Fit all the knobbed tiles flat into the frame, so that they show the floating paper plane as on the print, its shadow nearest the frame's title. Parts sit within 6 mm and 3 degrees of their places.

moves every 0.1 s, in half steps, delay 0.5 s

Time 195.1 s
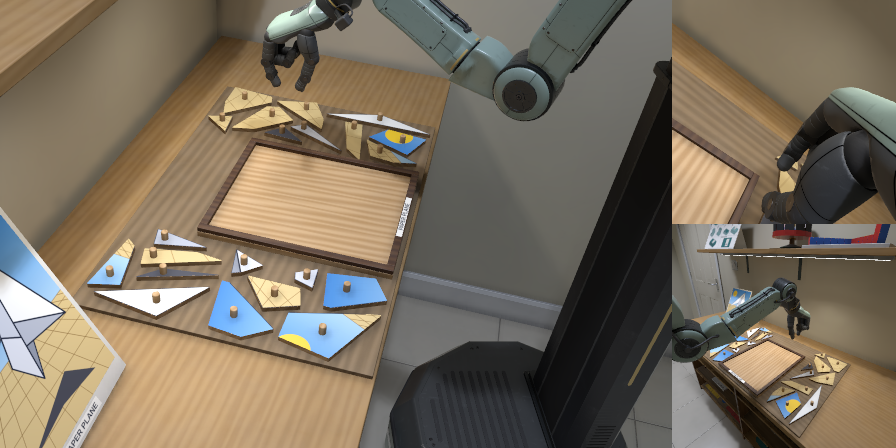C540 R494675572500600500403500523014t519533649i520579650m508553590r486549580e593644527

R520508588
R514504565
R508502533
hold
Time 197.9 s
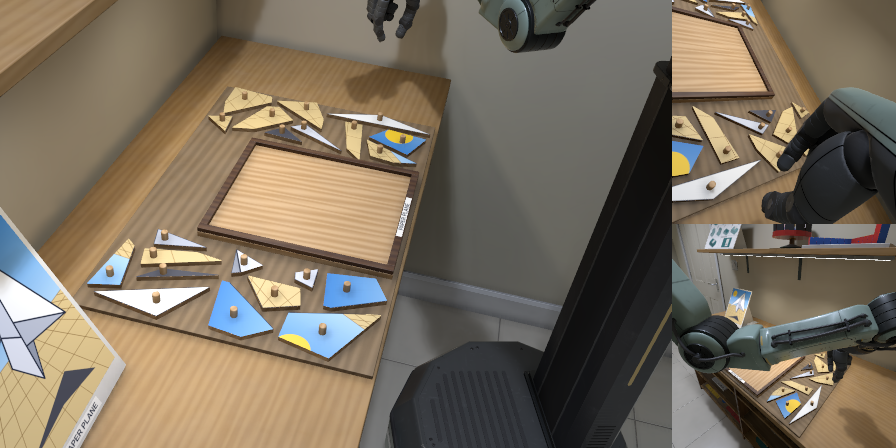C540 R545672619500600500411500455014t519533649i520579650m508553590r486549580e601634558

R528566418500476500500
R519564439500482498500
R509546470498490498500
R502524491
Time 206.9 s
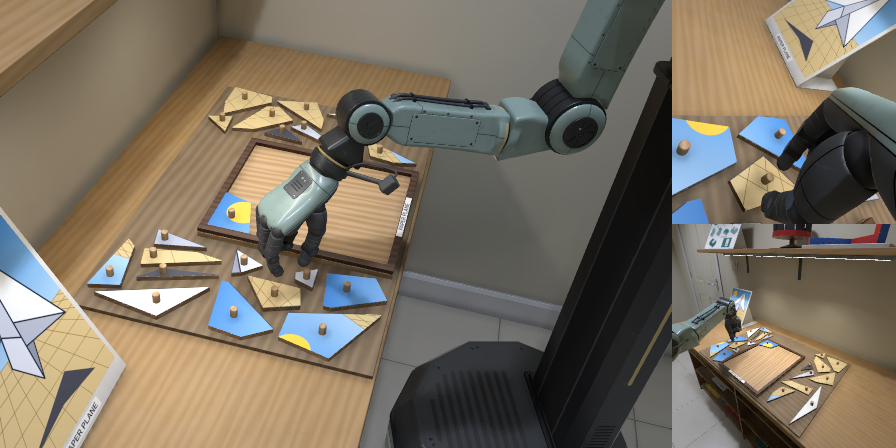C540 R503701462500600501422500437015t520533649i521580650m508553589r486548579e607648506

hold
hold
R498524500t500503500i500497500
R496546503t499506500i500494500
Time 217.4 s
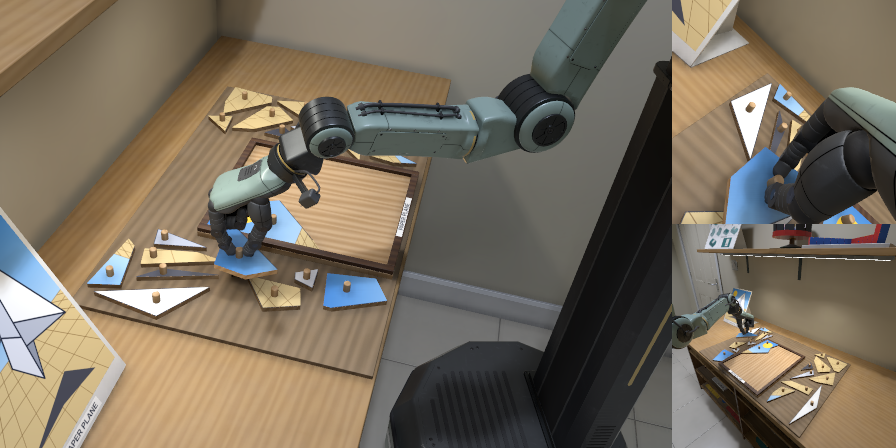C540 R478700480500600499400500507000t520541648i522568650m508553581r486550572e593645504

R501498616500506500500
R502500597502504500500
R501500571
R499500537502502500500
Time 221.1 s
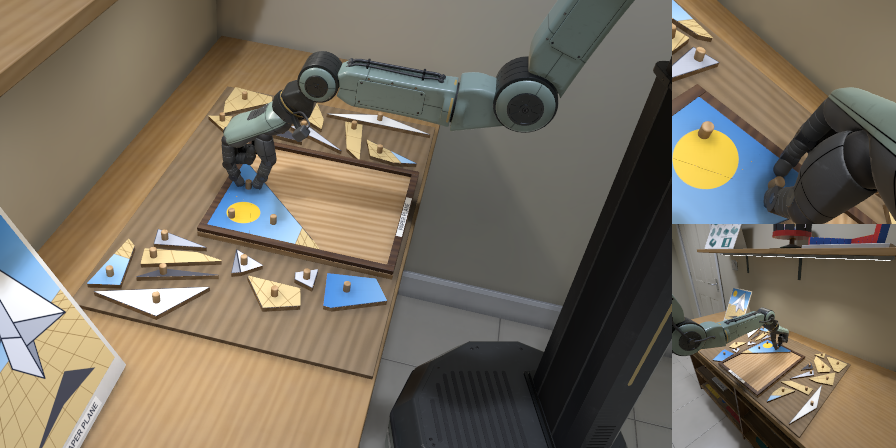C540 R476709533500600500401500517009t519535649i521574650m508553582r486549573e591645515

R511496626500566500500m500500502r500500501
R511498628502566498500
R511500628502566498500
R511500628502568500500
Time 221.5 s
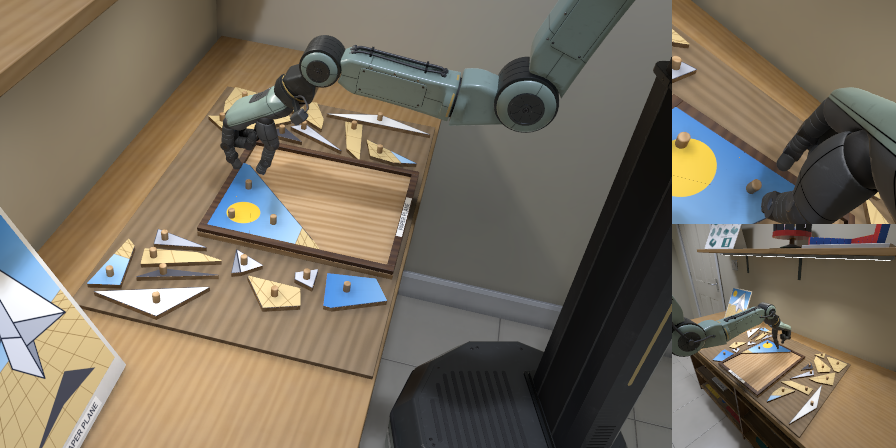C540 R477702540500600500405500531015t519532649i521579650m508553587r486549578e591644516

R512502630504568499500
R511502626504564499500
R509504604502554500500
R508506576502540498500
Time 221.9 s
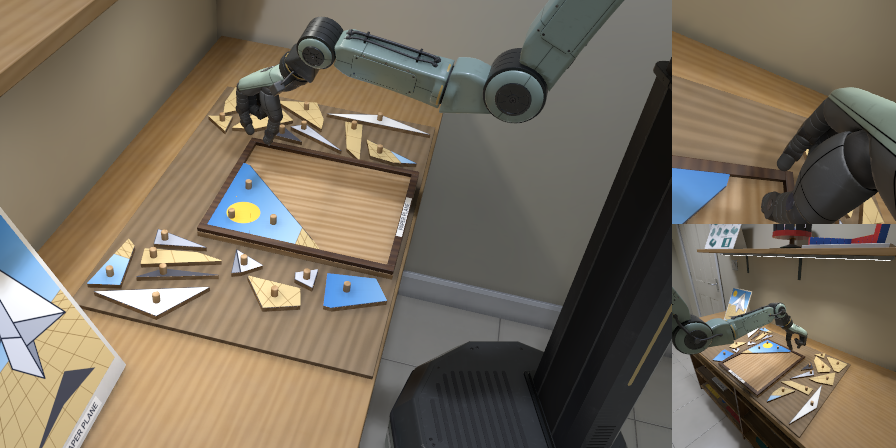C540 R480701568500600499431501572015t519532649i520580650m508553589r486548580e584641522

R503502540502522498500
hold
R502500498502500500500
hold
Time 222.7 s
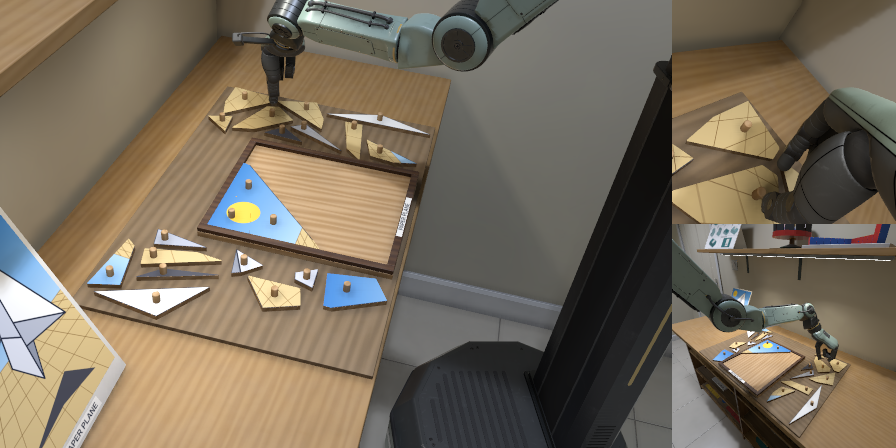C540 R484703603500600499488501599015t519532649i520580650m508553589r486548580e567630536

R502534500t500505500i501495500
R502520500t500505500i501495500
R500508500t500505500i501495500
Rt500505500i500495500
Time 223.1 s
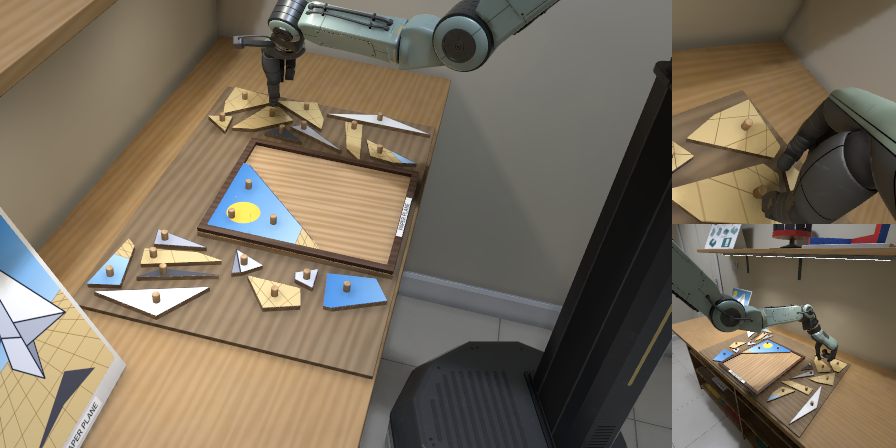C540 R484707603500600500488500599011t519535649i521578650m508553589r486548580e566629536

Rt500501500i500499500
Rt500504499i500496499m500500499r500500499
Rt501505498i501496498m500500496r500500496
Rt501507498i501493498
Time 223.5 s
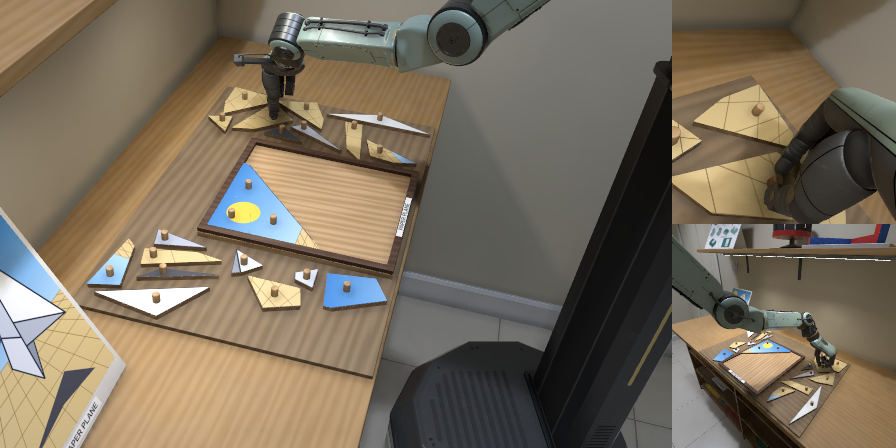C540 R484713603500600500488500599002t520541649i522572650m508553589r486548580e565628537

Rm500500496r500500496
Rm500500496r500500497
Rm500500496r500500497
R500496500m500500496r500501497
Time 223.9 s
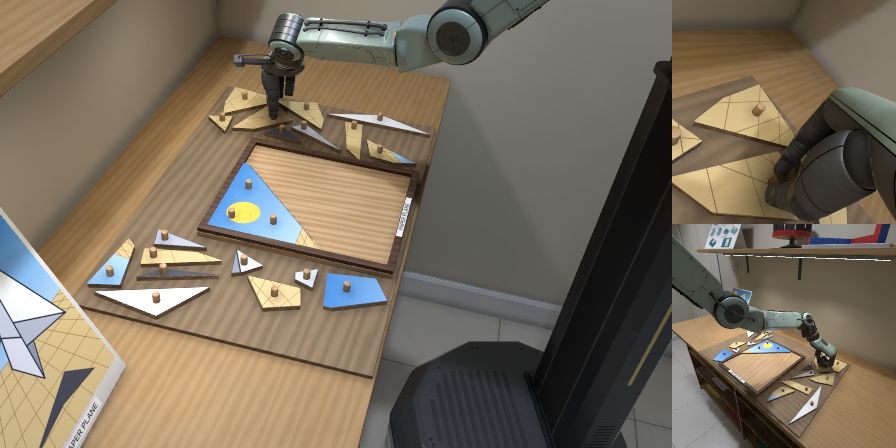C540 R484713603500600500488500599000t519543649i521571650m508553588r486549578e565628537

R500478500
R501460496500498500500
R505454483500490500500
R512456465500482500500
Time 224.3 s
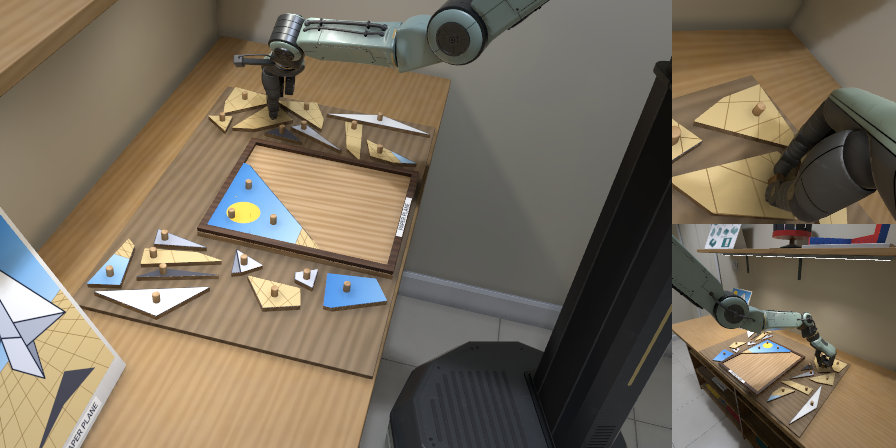C540 R484713603500600500488500599000t520543649i521570650m508553582r486549574e565628537

R519464448500472500500
R526478432500464500500
R529486424500460500500
R532492411500452500500
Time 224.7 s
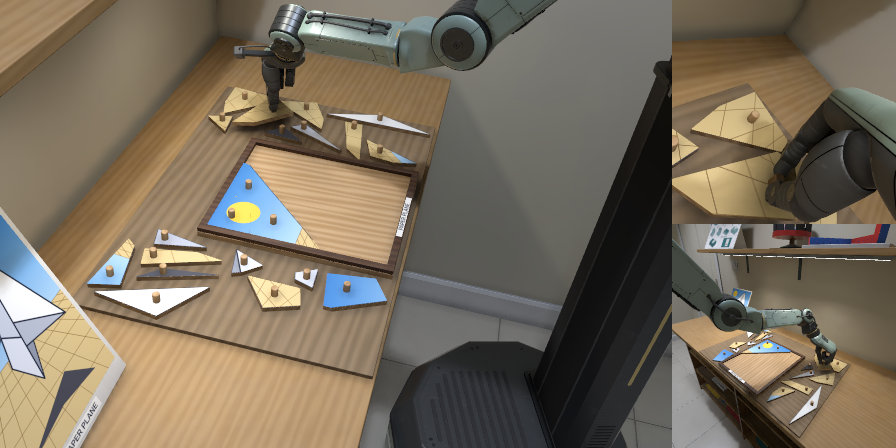C540 R484706602500600500484500599000t520543649i521570650m508553580r486550572e569632535

R536498396498442498500
R540500387498436498500
R542500385498436500500
R541502383498436500500
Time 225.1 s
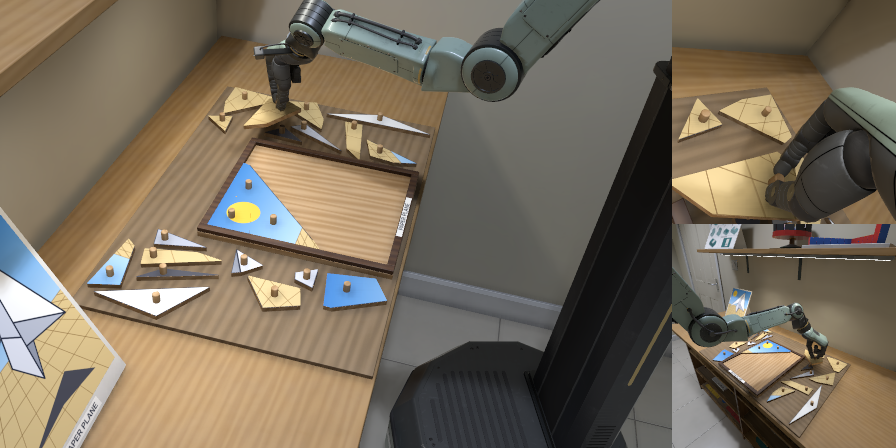C540 R489700588500600501460499592000t520543649i521570650m508553580r486550572e584641525

R541502383498436500500
R541502383498436500500
R540502385498436500500
R540502385498436498500
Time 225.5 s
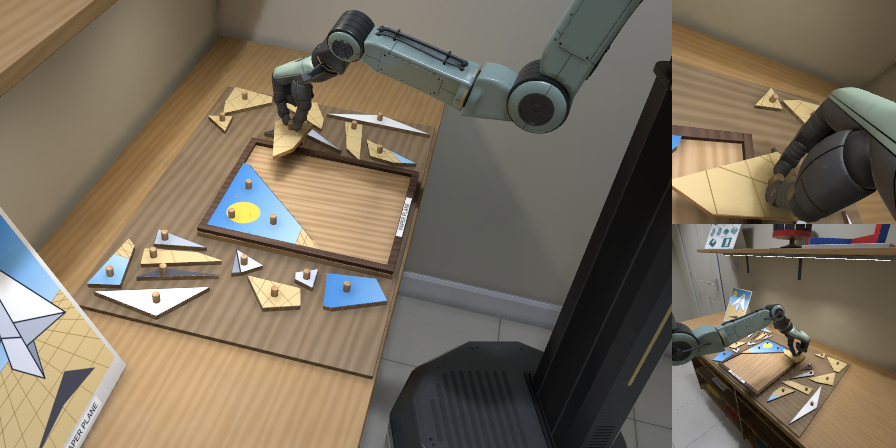C540 R498699564500600501423500564000t520543649i521570650m508553580r486550572e604647515

R539504383496436499500
R541504383496436499500
R540502385498436498500
R534502400498444498500
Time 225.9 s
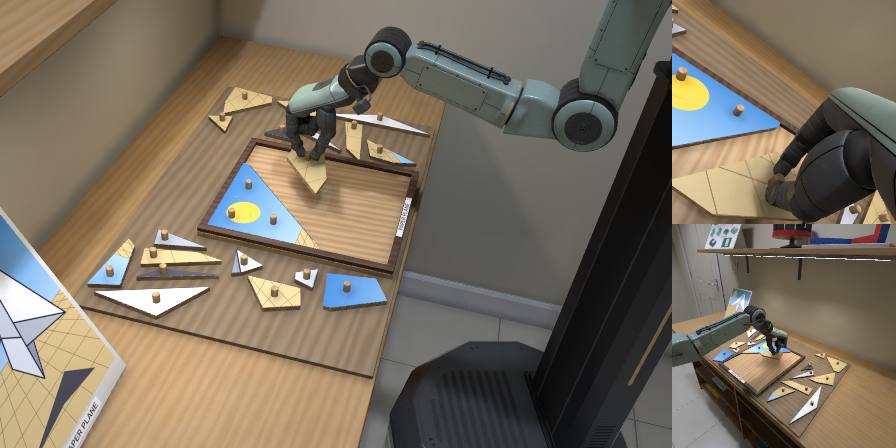C540 R507699538500600502402499520000t520543649i521570650m508553580r486550572e619649509

R528502422496456499500
R516502452496474499500
R505502483
hold
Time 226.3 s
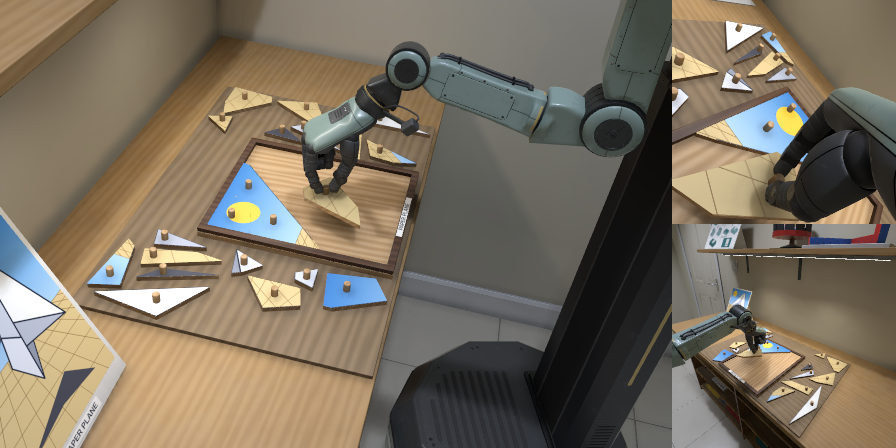C540 R516700512500600502404500472000t520543649i521570650m508553580r486550572e627648507

R500500500
R500500500498500500500
R500508502
R501520504
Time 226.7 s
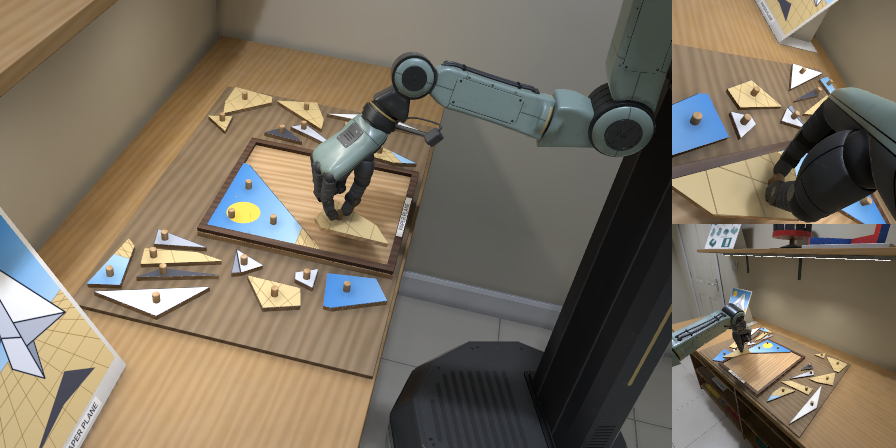C540 R520700501500600501412500452000t520543649i521570650m508553580r486550572e629648508

R498528502
R498532500
R500530500
R502526500
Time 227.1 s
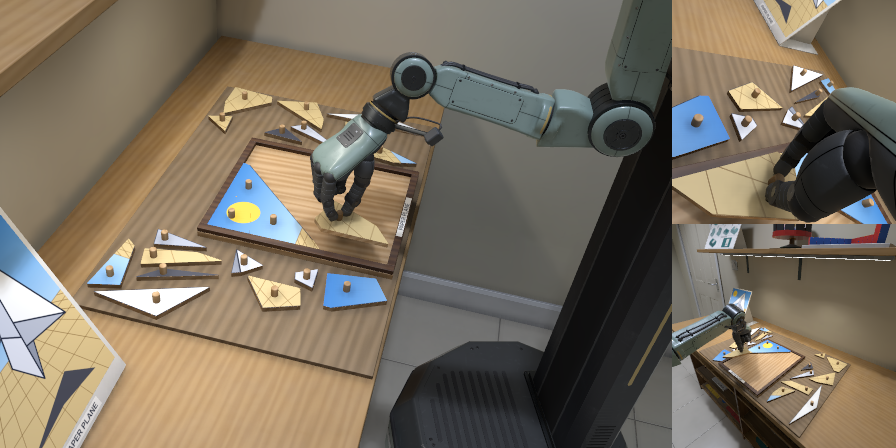C540 R520700501500600500412500452000t520543649i521570650m508553580r486550572e629648508

R501518496
R502510487
R502502487
R502500491
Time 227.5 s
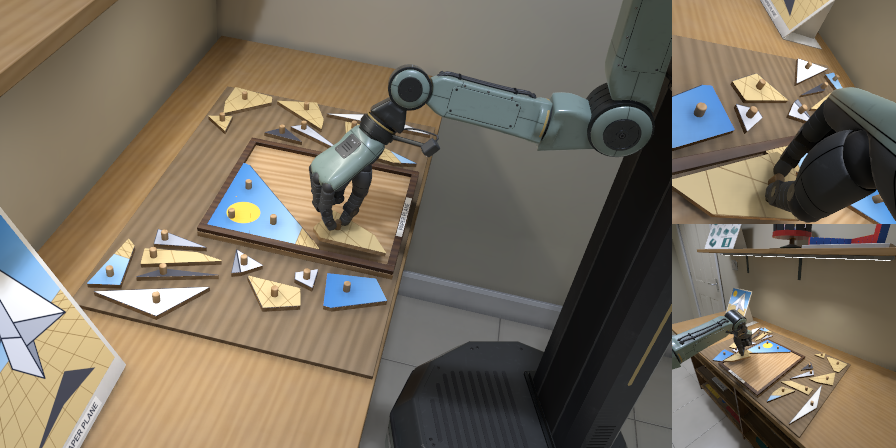C540 R519707501500600500412500452000t520543649i521570650m508553580r486550572e629648508

R501502494500498500500
R500504498
R500502500500500500500
hold
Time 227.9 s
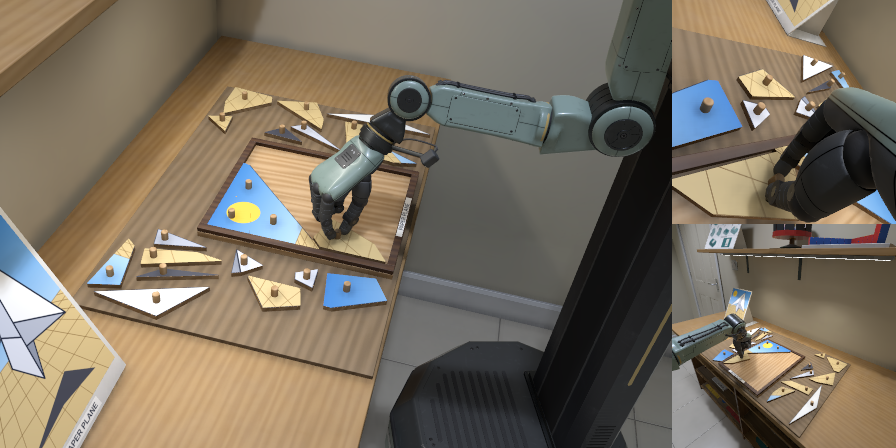C540 R520710499500600500412500452000t520543649i521570650m508553580r486550572e629648508

R500500500
hold
Rt500505499i501495499r500501499
Rt500502499i500498499
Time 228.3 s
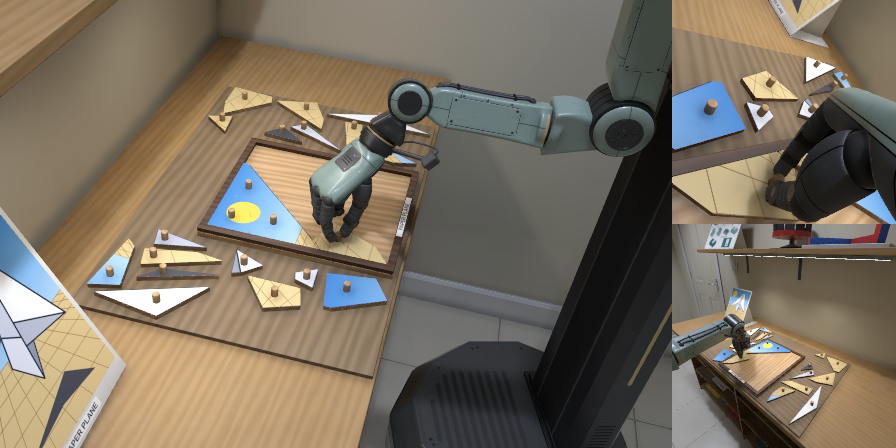C540 R520710499500600500413500451000t520543649i521570650m508553580r486550572e629648508

R500498500t500499500i500501500r500499500
Rr500499501
Ri500501500
Rt500499500i500501500
Rt500498500i499502500
Rt500494500i499506500m500500502r500500501
R500498500t500491500i499508500r500499504
R500486500t500493500m500501504r500499506
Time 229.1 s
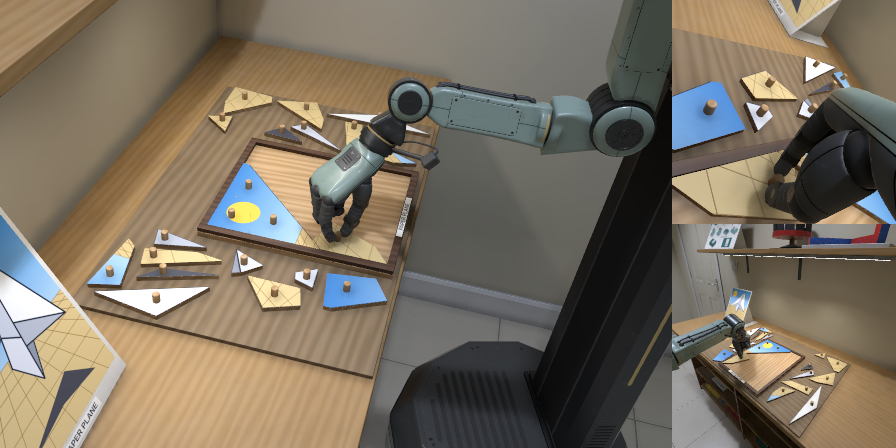C540 R520710499500600500413500452002t519542649i521571650m508553580r486549572e629648508

R500470500m499501504
R503464516m500500503r500500504
R509468537500502500500m500500503
R514478565500504500500
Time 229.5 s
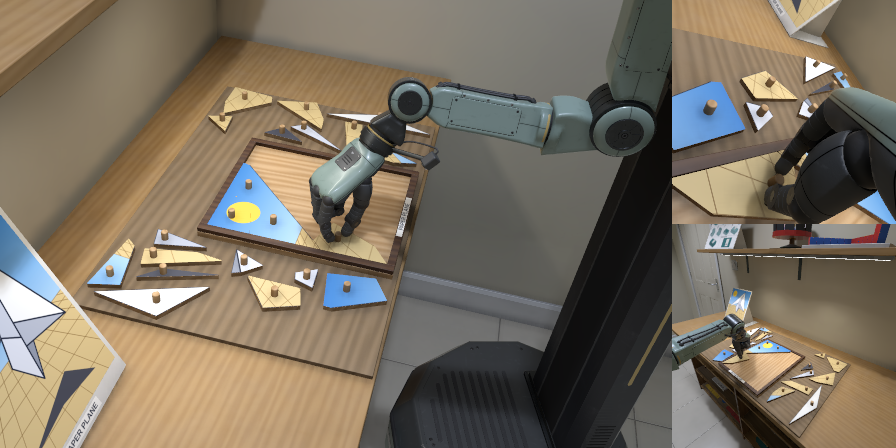C540 R520710499500600500413500452007t519538649i521575650m508553581r486549572e629648508

R519488590500504498500m500500503
R522496606500504498500
R523500612502504500500
R525500613502506500500m500499502
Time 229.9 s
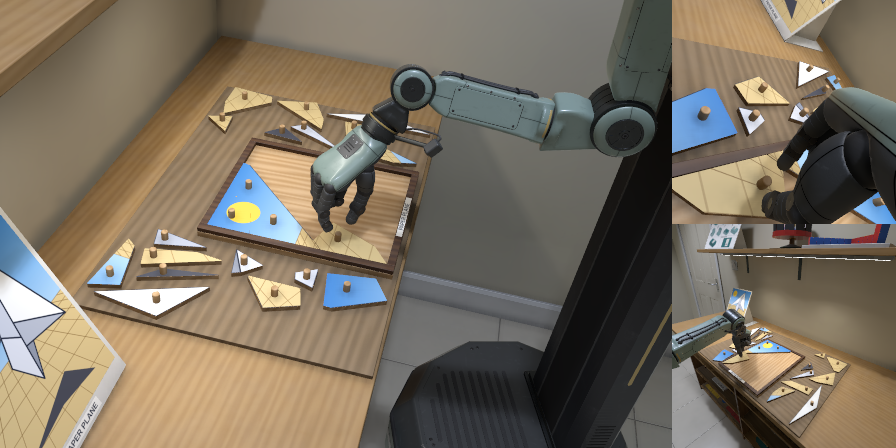C540 R521703503500600500412500452015t519533649i520580650m508553585r486548579e630648507

R526500617502506498500
R524502622502506498500
R525502624502506498500
R527500625502506498500
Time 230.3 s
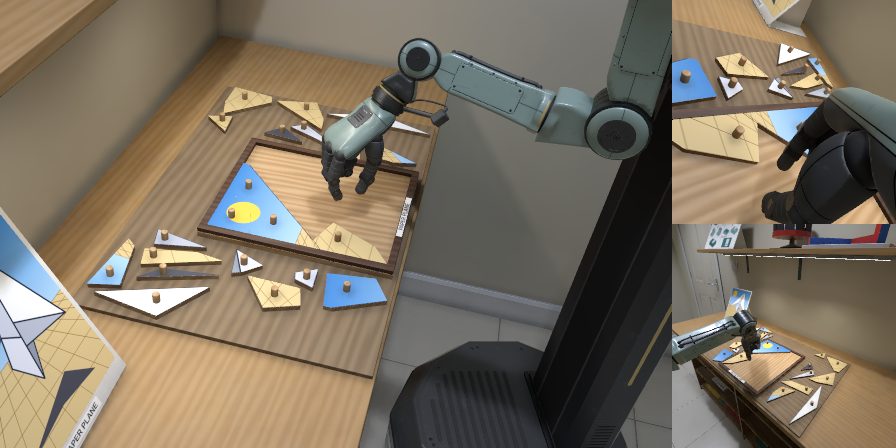C540 R526701525499600499411499455015t519533649i520580650m508553588r486548579e627648505

R527500625504506499500
R527500623
R527500623502504498500
R525500626502506498500
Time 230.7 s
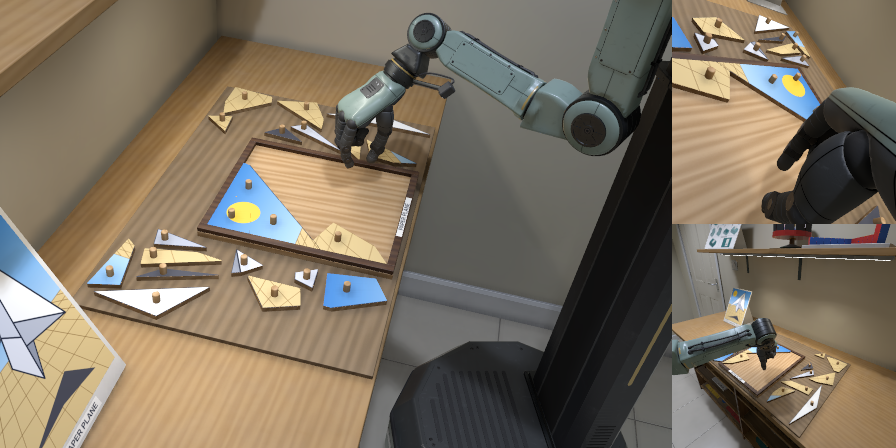C540 R531701551499600499409499459015t519533649i520580650m508552590r486548579e619649509

R525502626502506498500
R526504617502506498500
R520504596
R514504567502504500500
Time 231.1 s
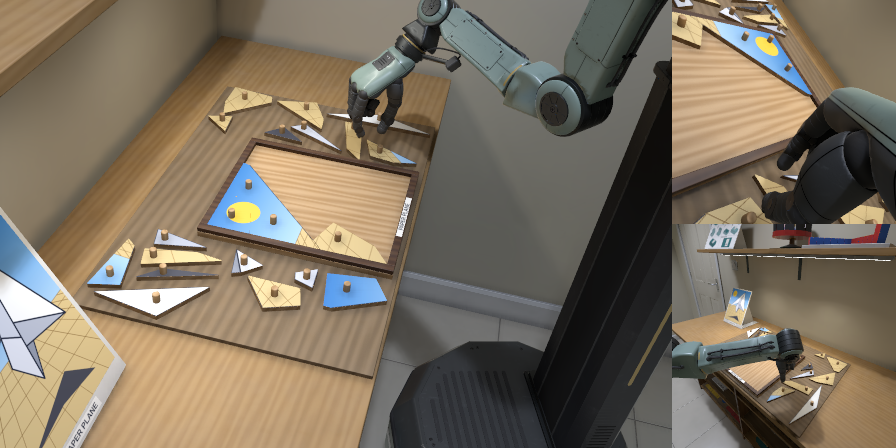C540 R538701578499600499407499462015t519533649i520580650m508552590r486548579e611647523

R506502531
R501500506
hold
hold
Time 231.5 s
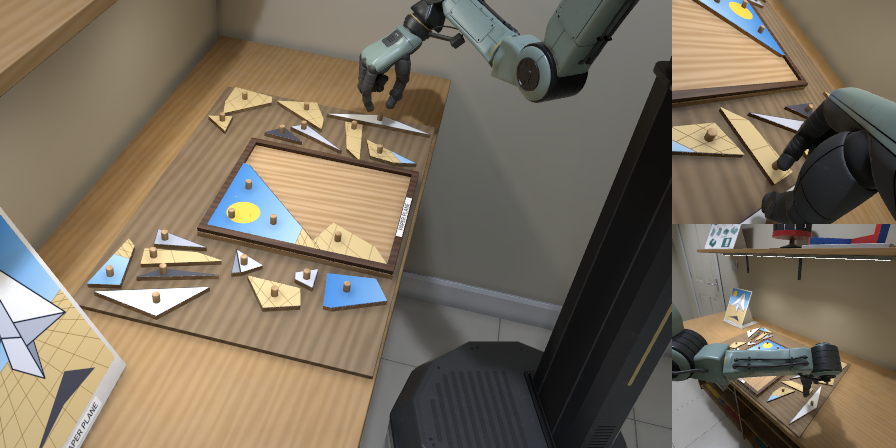C540 R543702603500600499406499466015t519533649i520580650m508552590r486548579e606643541

R498524500t500504500i500496500
R498548502t500506500i500494500
R498548500
R498534500t500506500i501494500
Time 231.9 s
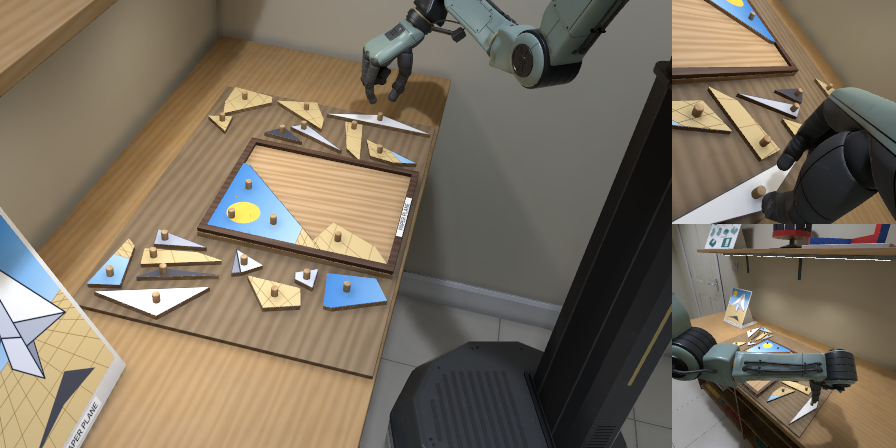C540 R544703607500600500406499467015t519533649i520580650m508552590r486548579e605642544

R500518500502500500500t500505500i501494500
R500506500t500505500i501494500
R500502500t500505500i501494500
Rt500502499i500498499
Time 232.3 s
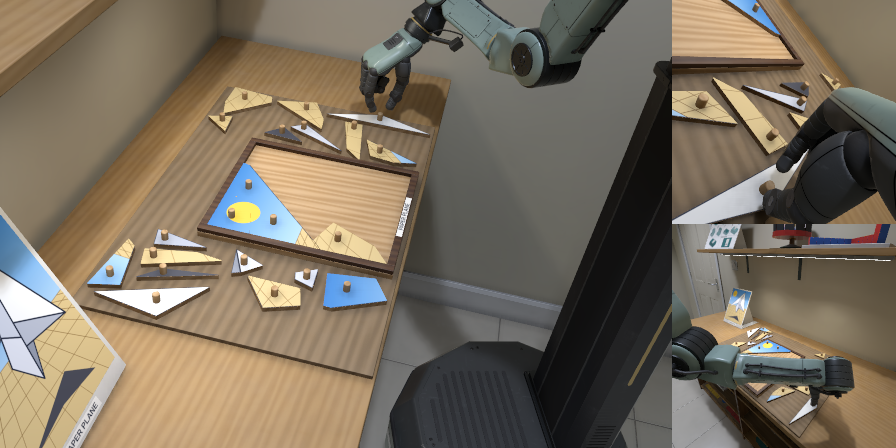C540 R544711608500600499406500467007t519537649i521575650m508552590r486548579e605641545

Rt501505498i501494498m500500498r500500499
Rt501506498m500499496r500500496
Ri501493498
Rm500500496r500500496
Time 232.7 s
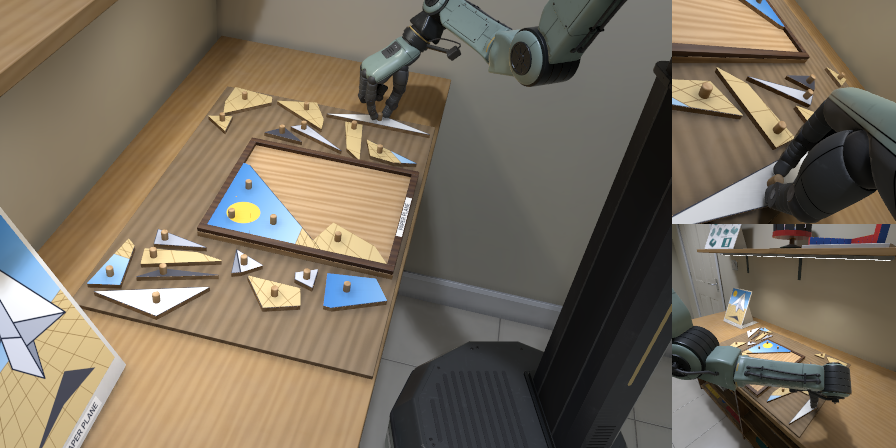C540 R544713608500600500406500467000t519542649i522570651m508552590r486548579e604641545

Rm500500496r500500497
Rm500500496r500501497
R500496500
R500478500m500501497r500501498
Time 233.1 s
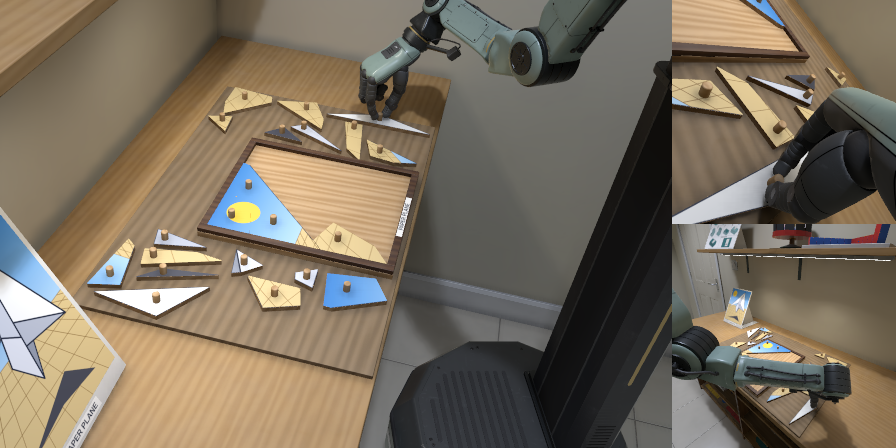C540 R544713608500600500406500467000t520542649i522569650m508552586r486548576e604641545

R499460496
R490452481500504500500
R479454461500510500500
R461462432500518500500
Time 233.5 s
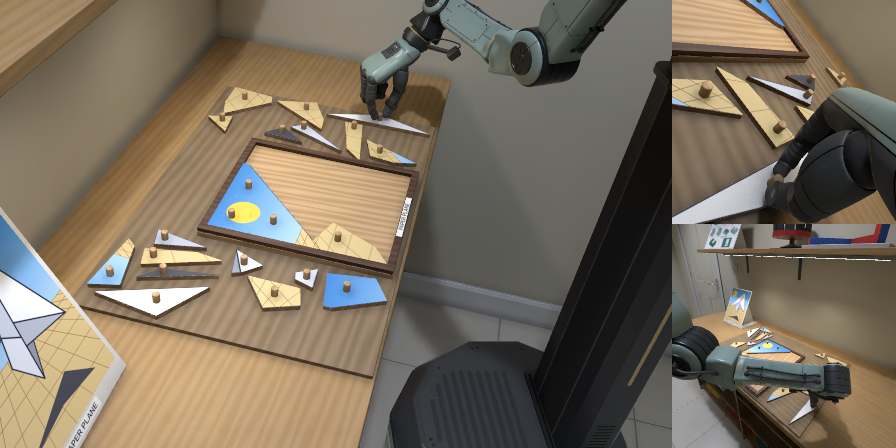C540 R544713608500600500406500467000t520542649i522569650m508552582r486549573e604641545

R446474408498526500500
R440488397498530500500
R442498397500528500500
R443500399500528502500
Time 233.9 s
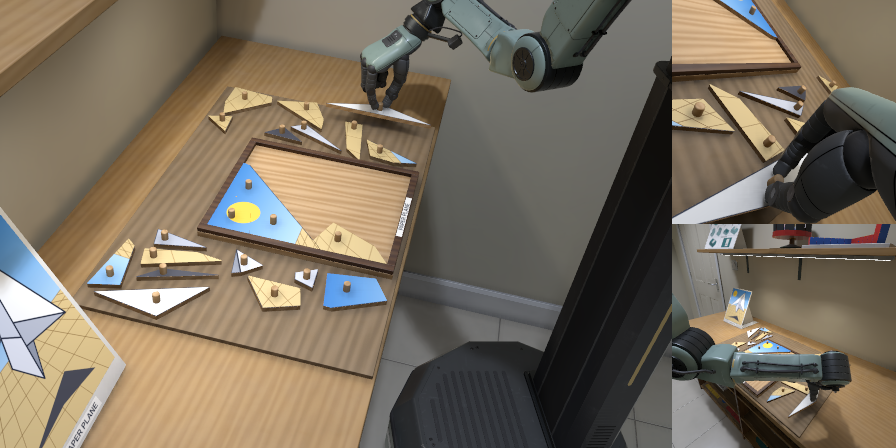C540 R541703604500600501404500471000t519542649i522569650m508553580r486550572e606643539

R443500401498528502500
R443500403498528502500
R446502404500526502500
R448502408500524502500
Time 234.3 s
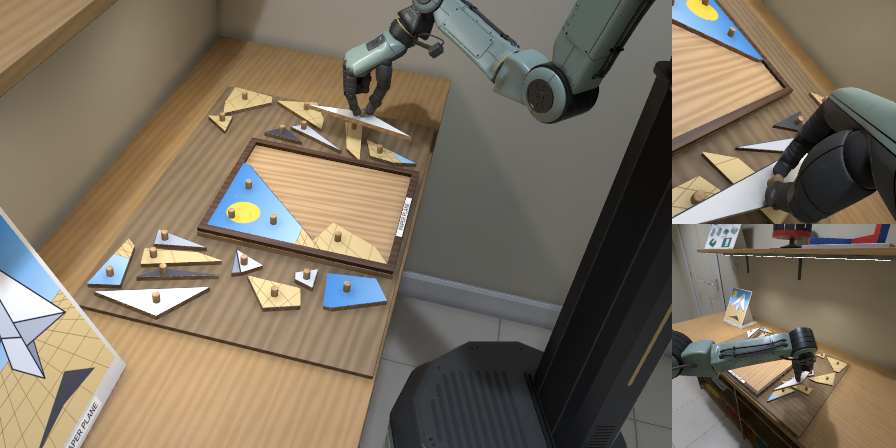C540 R529700582501600500400501491000t520542649i522569650m508553580r486550572e610648521

R449500412498526502500
R450500414498526502500
R449500412500524500500
R450500416500522500500
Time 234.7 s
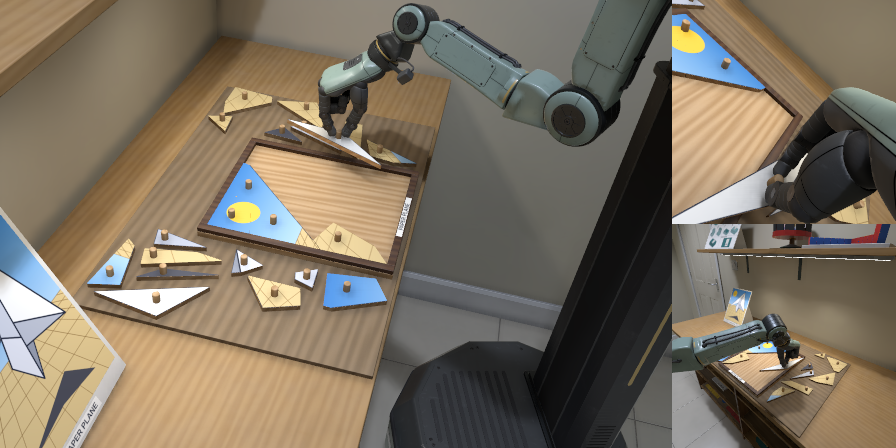C540 R516700560501600500401501513000t519542649i522569650m508553580r486550572e616649511

R458500428498520502500
R470500447498516502500
R485498474
hold
